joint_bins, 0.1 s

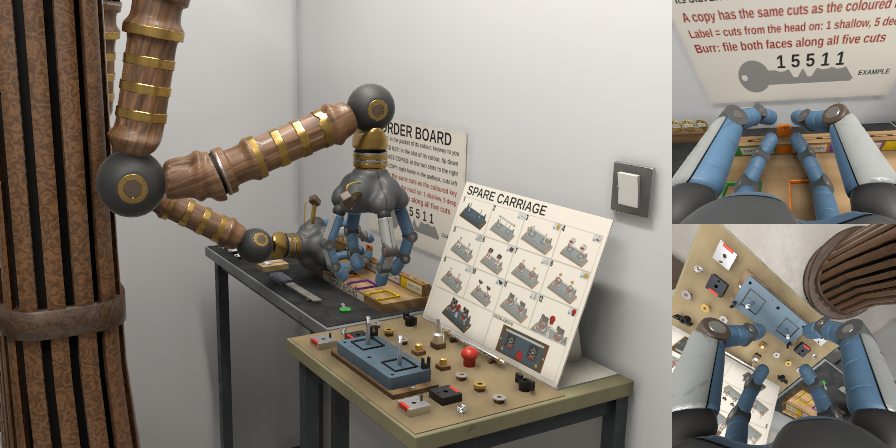R joints 13 -18 -1 130 0 -111 -97, 374 -304 184, 0 0 -100, 10 100 0, 78, tips 0 -49 179, 49 0 179, 0 48 179, -48 0 179. L joints -38 -14 17 74 -134 -29 -84, 640 182 84, 99 -1 -11, 7 -74 66, 35, tips 0 27 179, 27 0 179, 0 -27 179, -27 0 179. Torso joints 679. Base. Camera -354 -1538 598, 46 86 -23, 88 -47 0

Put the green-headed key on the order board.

128 128 128 128 128 128 128 102 128 128 128 128 128 128 128 128 128 128 128 128 134 124 121 137 136 130 119 45 128 128 128 128 128 128 128 128 128 128 128 128 128 128 128 128
